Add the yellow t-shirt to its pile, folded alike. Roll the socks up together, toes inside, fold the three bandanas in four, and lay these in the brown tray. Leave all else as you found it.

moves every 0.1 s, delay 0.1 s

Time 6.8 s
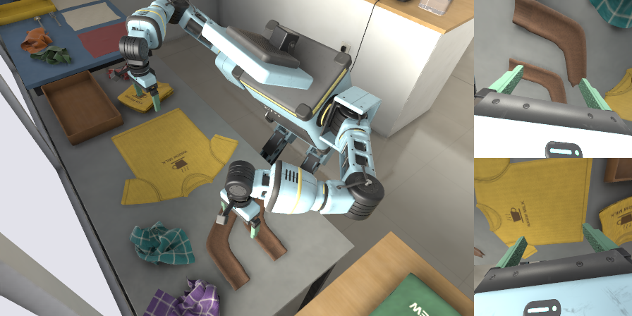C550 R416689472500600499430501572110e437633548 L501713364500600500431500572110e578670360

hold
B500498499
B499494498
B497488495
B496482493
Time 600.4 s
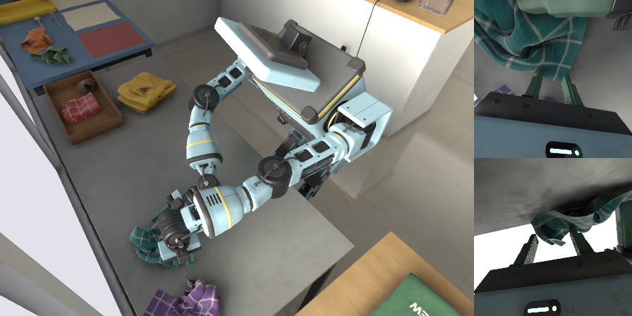C550 R433732367423538448556500417061e468681467 L458738344500600500592500538038e525682383

R496499503500500500493
R496498503
R497499503500500500493
hold
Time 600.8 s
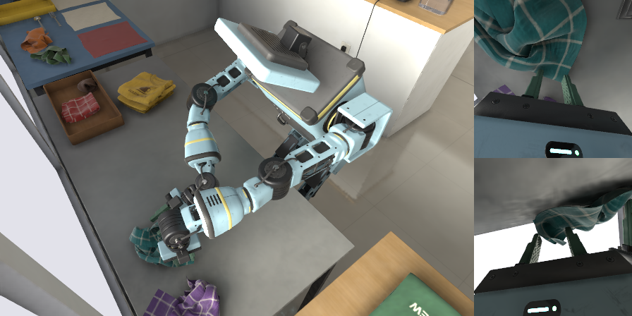C550 R431732369423538448556500417048e466681468 L458738344500600500592500538038e526682382

R499500500500500500493
R500500500
hold
hold
hold
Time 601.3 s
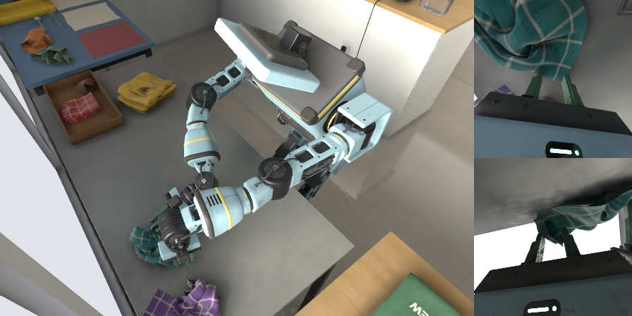C550 R431732369423537448556500417034e466681468 L458738344500600500592500538038e526682382

R498498501500500500493
R496497502
R494497502500500500493
R495498502
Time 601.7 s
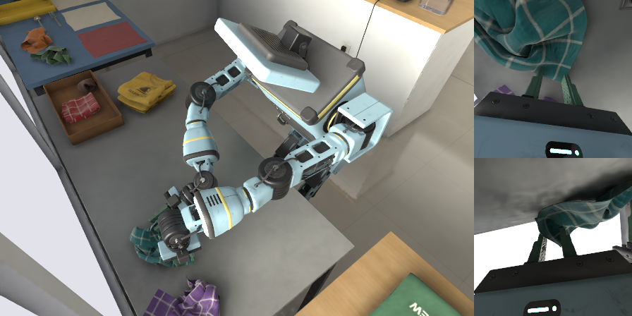C550 R430731370423537448556500417021e465680469 L458738344500600500592500538038e526682382

R497499501500499500495
hold
R500500500500500500500
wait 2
R500500499500500500494
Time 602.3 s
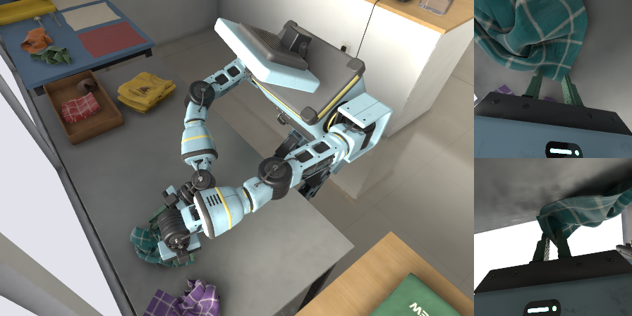C550 R428731370424537447557500418015e464680470 L458738344500600500592500538038e526682382

R499500498
R499500499500500500497
hold
R499500500500500500497
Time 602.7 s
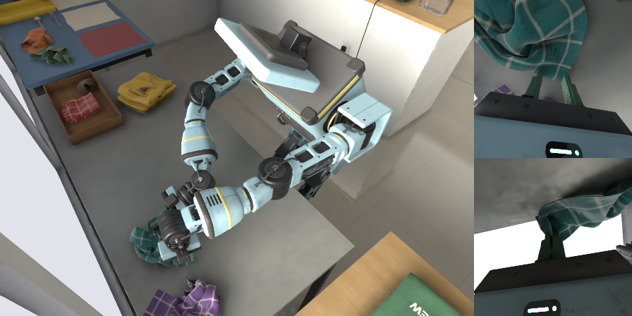C550 R428731369424537447557500418002e465680469 L458738344500600500592500538038e526682382

hold
R500500500
R501500500500500500504
hold
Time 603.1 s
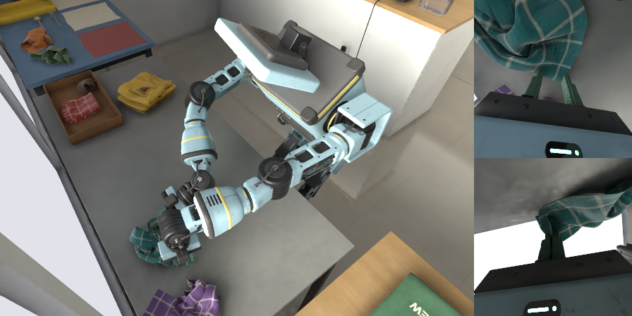C550 R428731369424537447557500418002e465680469 L458738344500600500592500538038e526682382

hold
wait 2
L500501500
L500503500
L500504500
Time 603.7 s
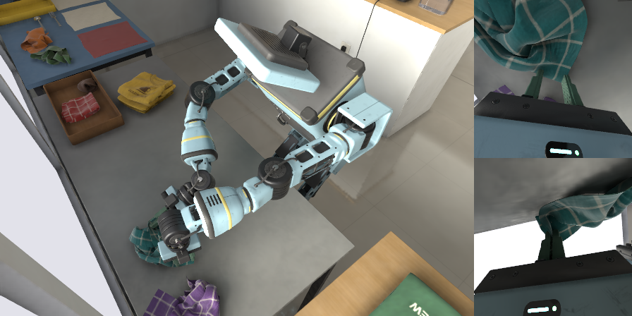C550 R428730369424537447557500418002e465680469 L458739344500600500592500538038e526682382

L500504500
L500504500
L500504500
L500504500
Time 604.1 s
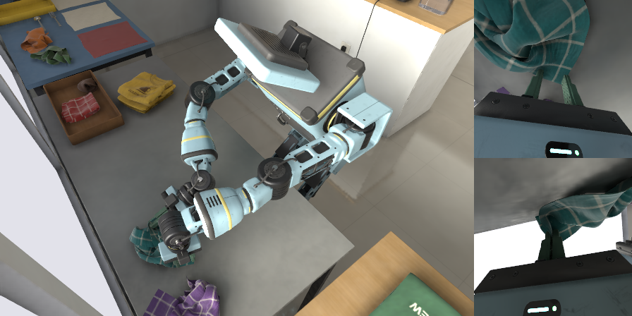C550 R428730369424537447557500418002e465680469 L458740344500600500592500538038e525683382

L500504500
L500505500
hold
hold
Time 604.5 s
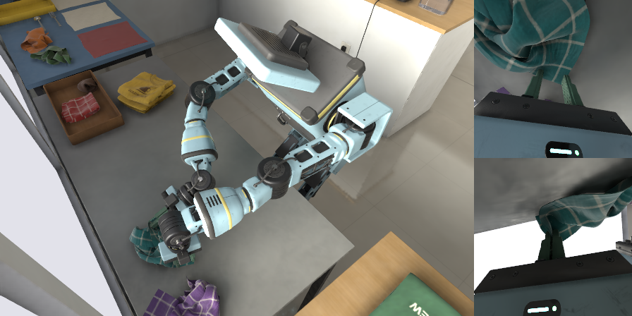C550 R428730370424537447557500418002e465680469 L458740344500600500592500538038e525683383

L500504500
hold
R499500500
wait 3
L500504500500500500500
hold
L500505500500500501493
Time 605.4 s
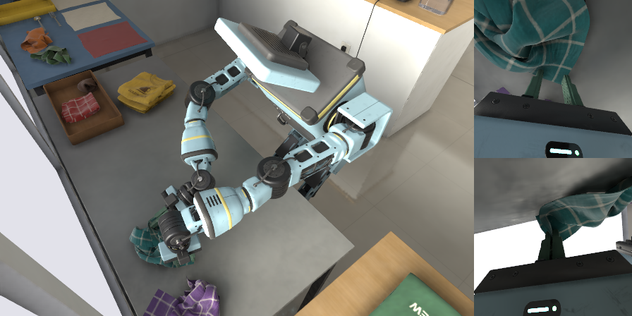C550 R428730370424537447557500418002e464680470 L458740344500600500592500538038e525683383

hold
L501505499500500500500
hold
L500504499500500499493
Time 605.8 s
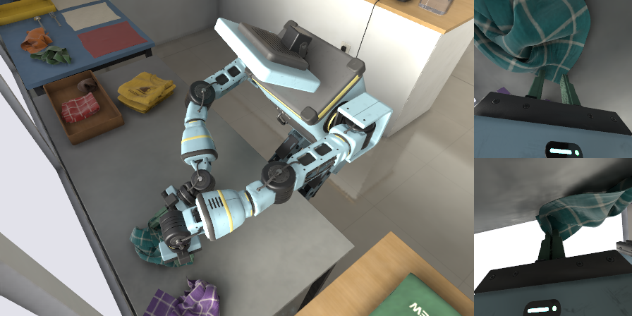C550 R428730370424537447557500418002e464680470 L458740345499600500592501538031e528683379

hold
L500505500
hold
hold
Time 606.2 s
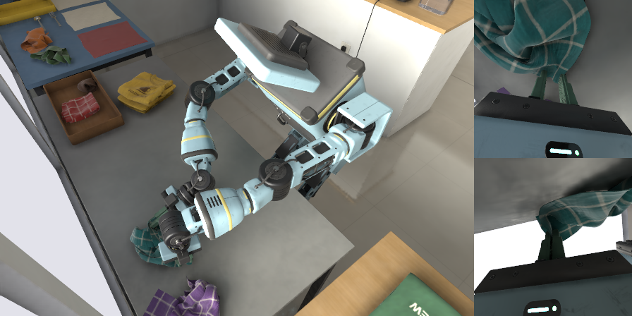C550 R428730370424537447557500418002e464680470 L458740345500600500593500538024e526683381

L500504500
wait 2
L500504500500500500493
hold
L500505499500500500493
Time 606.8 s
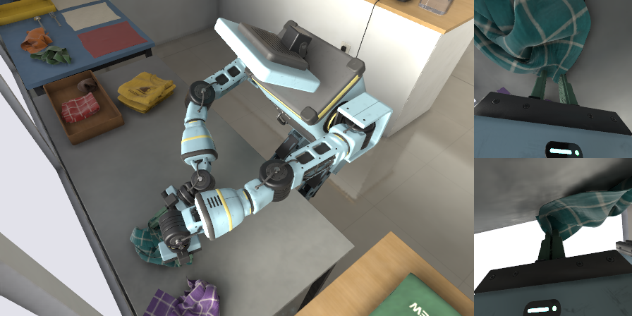C550 R428730370424537447557500418002e464680470 L458740345499600500593501538024e527683381

L501505499500500500496
hold
hold
L501504499500500499495
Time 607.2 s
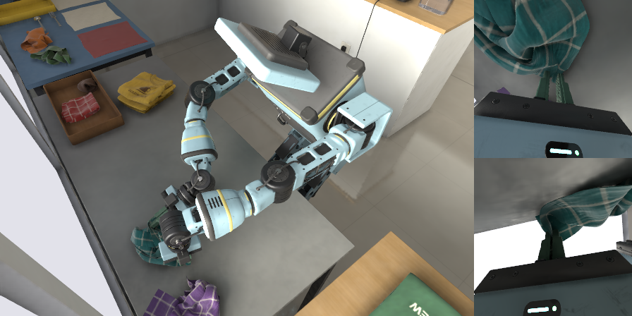C550 R428730370424537447557500418002e464680470 L458740345499600500593501538014e528683379

hold
L500505500500500500497
hold
L501504500500500500497
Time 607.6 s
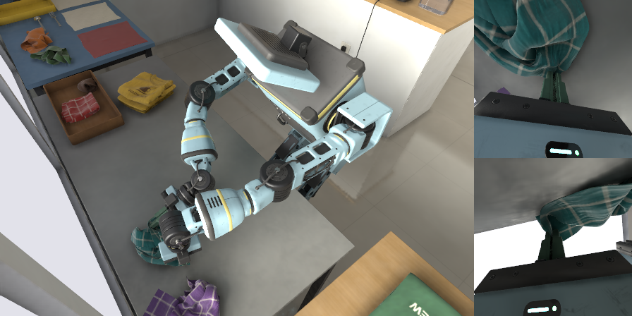C550 R428730370424537447557500418002e464680470 L458740345499600500593501538003e527683380

hold
L500505500
L501505500500500499504
hold
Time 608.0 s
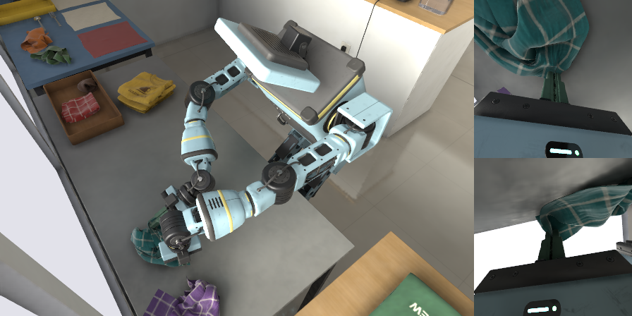C550 R428730370424537447557500418002e464680470 L458740345499600500593501538002e528683379

hold
hold
hold
R500499500500500499500 L501502500500499500500
R501496501500501497500 L501498500
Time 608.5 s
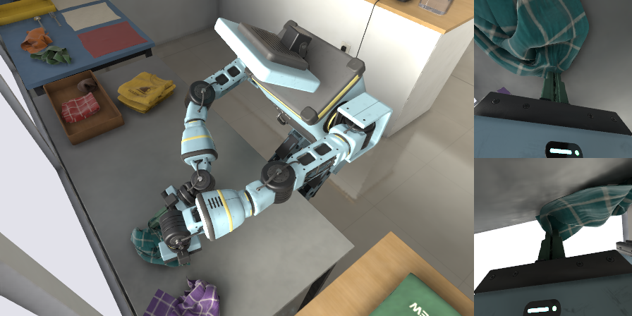C550 R428730370424537447557500418002e464680470 L458740345499600500593501538002e528683379

R502491503499501495500 L503491500500498500500
R502487505499502493500 L504483501500497501500
R502483507499502491500 L506476502500496502500
R504480507499503489500 L507472503500495502500
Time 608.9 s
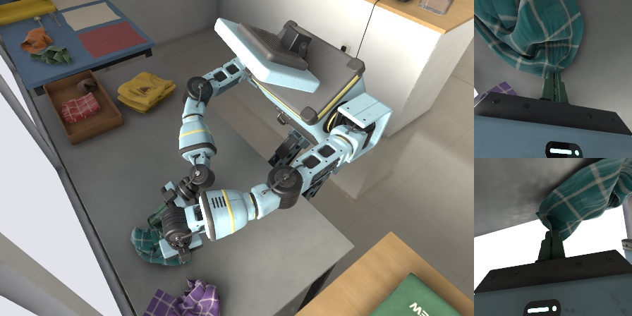C550 R429726371426543449555494416002e463677471 L460735345498600499591502541002e532681374

R503479508499503488500e493481511 L508471504500494502500
R503478509499503488500e494479510 L509471506500494502500
R503477509499503488500e493483512 L509472507501493503500
R504478509499503488500e493487511 L510474509502491503500
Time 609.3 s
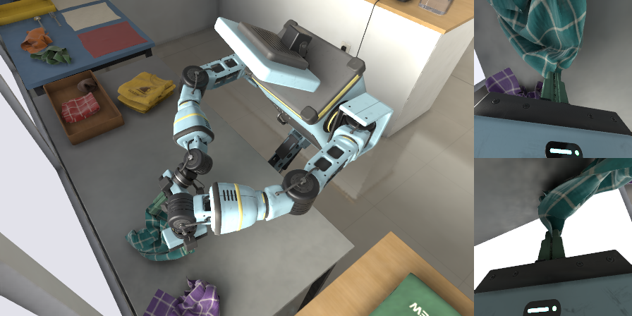C550 R430716375433555451549484414002e459669476 L463723347495600498587506549002e540676366

R502475510499503488500 L511473511502490503500
R501477511499503488500 L513475513501490503500
R500477511499503488500 L515476513501490504500
R500476510499503488500 L515475514502490504500
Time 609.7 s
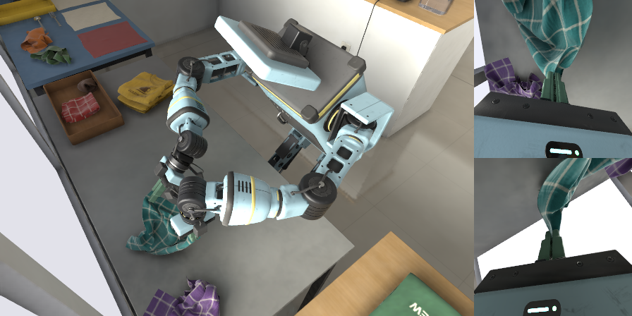C550 R431706379441566453541474413002e456663481 L468711352489599499578509561002e549671360

R501476510499503488500 L516476515502491503500e520489489
R500477510498503488500e497489508 L515476515501491503500
R501477510499503488500 L516476515501490503500
R502475510499503488500 L516476516502490504500
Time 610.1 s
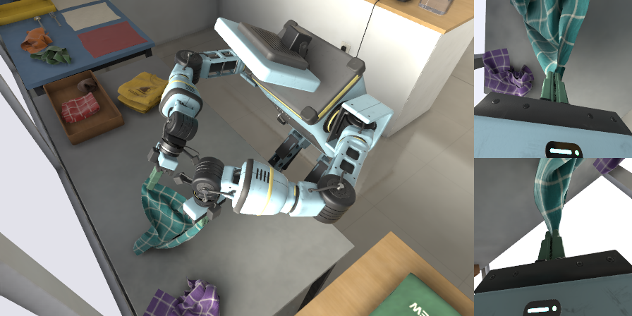C550 R431696383452575454532466412002e454659485 L475701359484599498568512572002e558667355

R503478510499503488500 L515477516503490504500
R503478509499503489500 L514477516503490503500
R503478508499503489500 L514477516503489502500
R503478508499503489500 L513477516504489502500
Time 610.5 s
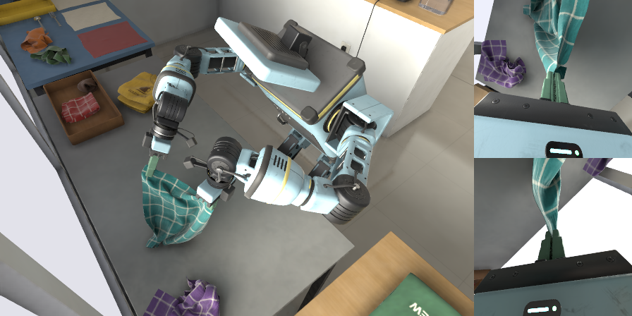C550 R432685387464581454522460411002e454655488 L482690366478598499555513582002e564664353

R503479509499503489500 L513477518505489503500
R503479508499503490500 L512477519505489503500
R504479508498503490500 L511477520504489502500e507487501
R505479508499503489500 L511478520504489502500
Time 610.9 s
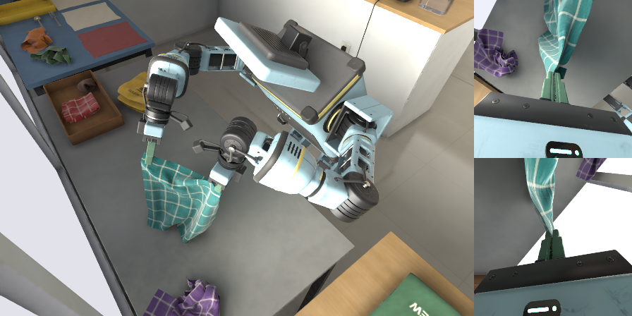C550 R434676391476586454511456411002e454652489 L487680374474597501540510591002e568660352

R504479508499503489500 L510478521505489503500
R505479507499502490500e504490501 L510478521505489503500
R505480507499502490500e504490501 L510478521504489502500
R504481507499503490500e504492500 L509479521504489502500
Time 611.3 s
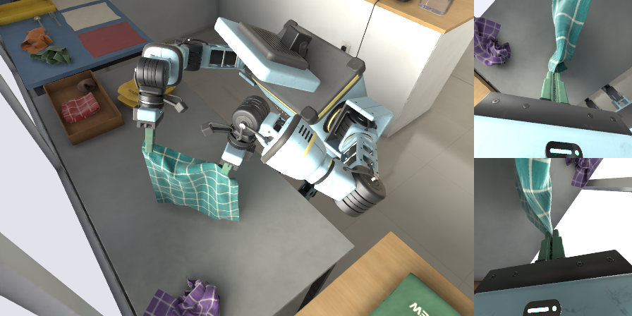C550 R436667394488588454500453412002e455649490 L492671383470595503524505597002e571655353

R504485506499503491500 L507483519504491502500
R504487504499502493500 L506487515503493502500
R502492502499501495500 L504491510502495501500
R501495502 L502494506501497500500
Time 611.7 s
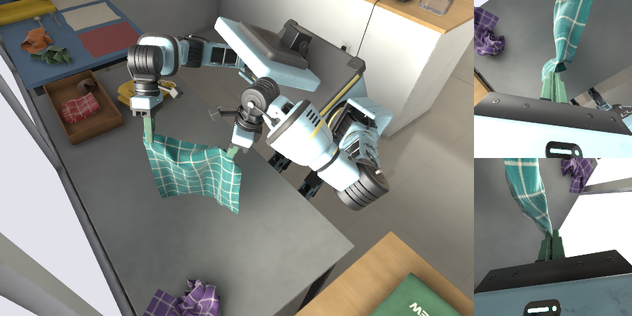C550 R437660397497588453492453412002e457646489 L495664391466594503511501599002e571650354

R500498501500500499500 L501498502501499500500
R500499500
hold
hold
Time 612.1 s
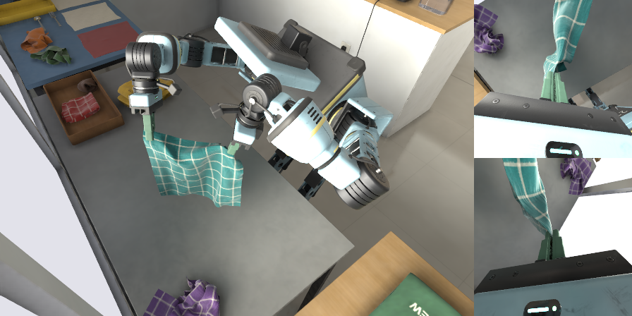C550 R437660397499588452491453412002e457646489 L495663392466594504510500600002e571649355

hold
hold
hold
hold
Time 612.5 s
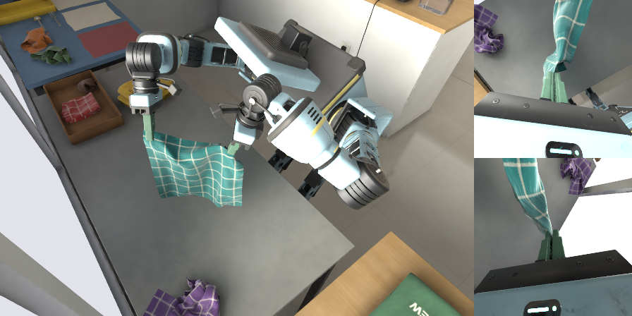C550 R437660397499588453491453412002e457646489 L495663391466594504510500600002e571649355

hold
hold
hold
hold
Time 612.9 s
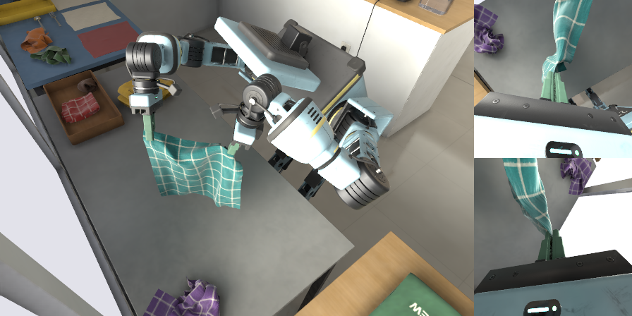C550 R437660397499588453491453412002e457646489 L495663391466594504510500600002e571649355

hold
hold
hold
hold
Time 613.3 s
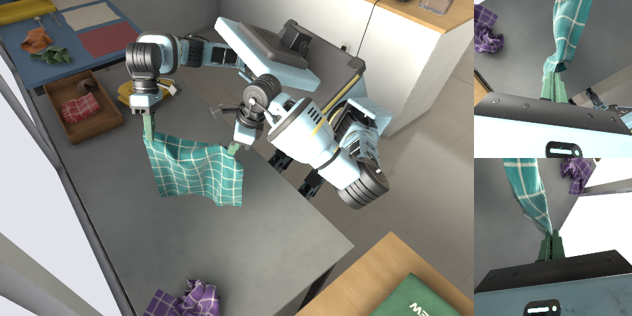C550 R437660397499588453491453412002e457646489 L495663391466594504510500600002e571649355

hold
hold
hold
hold
hold
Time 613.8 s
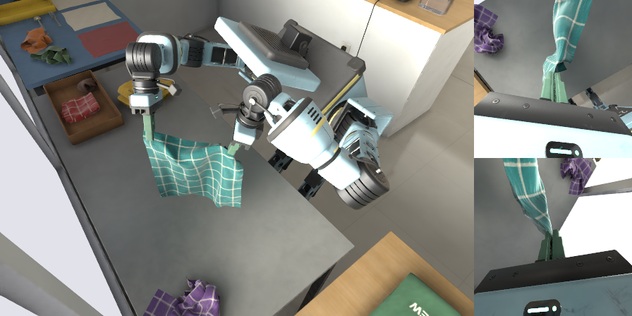C550 R437660397499588453491453412002e457646489 L495663391466594504510500600002e571649355

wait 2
R499500500 L501500500
R498501500 L503500500500500498500
R495502501501500499500 L505500500499500497500
R493502501502500499500 L507500500499500496500
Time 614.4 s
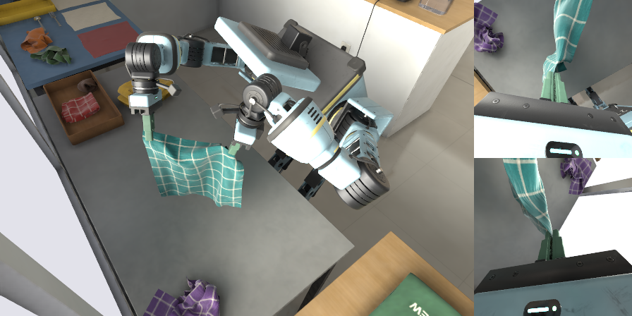C550 R437660397499588453491453412002e457646489 L496663391468595503510500600002e571649355

R492502501 L509500500499500495500
R493502501502500500500 L509500499500500495500
R494502501 L506500499500500496500
R496501500 L504501499
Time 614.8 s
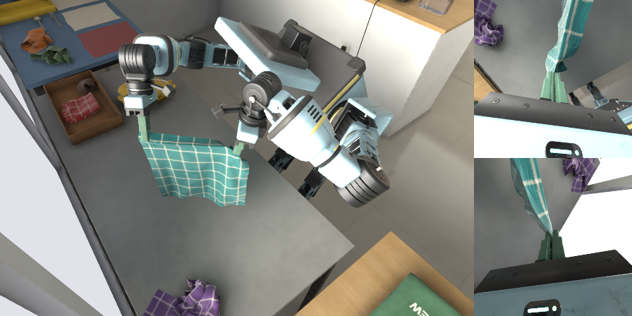C550 R434661398500589455491455411002e459646487 L499663391474597503510500600002e571648355

R497500500500501500500
L501500500500500499500
hold
hold
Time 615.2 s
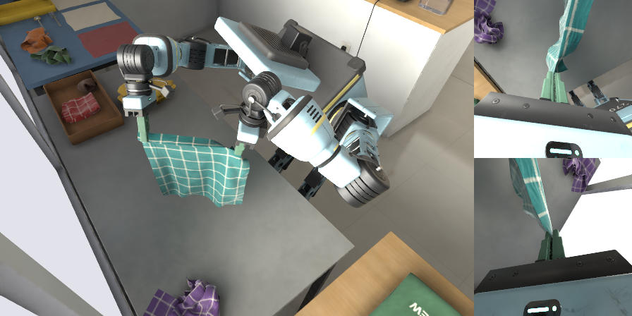C550 R433661397500589455490456411002e459646486 L500663391476597503510500600002e571648355

hold
hold
hold
hold
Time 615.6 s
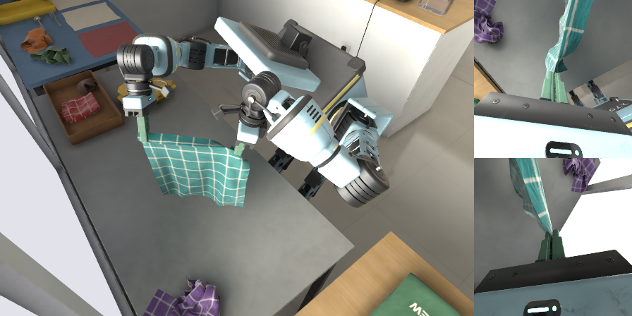C550 R433661397500589455490456411002e459646486 L500663391476597503510500600002e571648355

hold
hold
hold
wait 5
R498502501 L501502500
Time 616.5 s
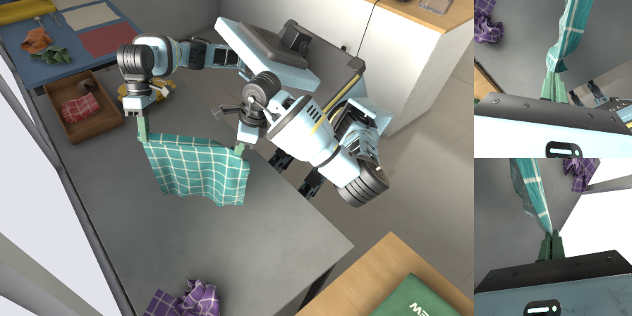C550 R433661397500589455490456411002e459646486 L500663391476597503510500600002e571648355

R499506501501501501500 L501505500499500499500
R499511501503501501500 L500511501
R499515502504500501500 L500515501500499498500
R499519503505500500500 L500518501500499497500
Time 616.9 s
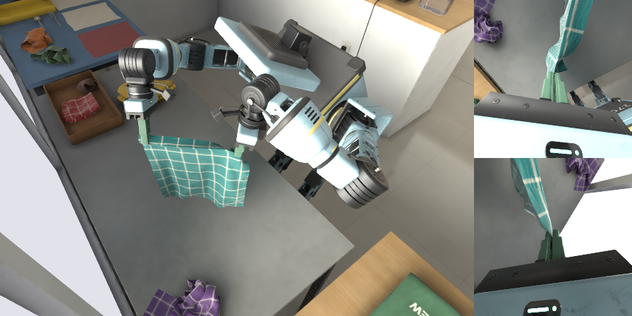C550 R434664398499591458490458410002e459647486 L500666391477597502509501600002e571649355

R499522504505500500500 L499521503500500497500
R501521508506500499500 L499521508499500496500e496504500
R501519512507500498500 L500519512499500496500
R502518518507500497500 L502516517500500496500
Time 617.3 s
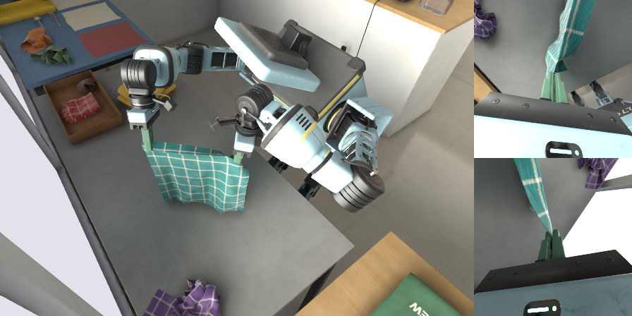C550 R434673400501594465490466407002e457650486 L499675394482598501509501600002e569652355

R502517521507500497500e490504515 L503516521500500496500
R501515524507500497500 L503516524500500497500
R501514525506500497500 L503515525500500497500
R502515526506499496500 L504515525500500496500
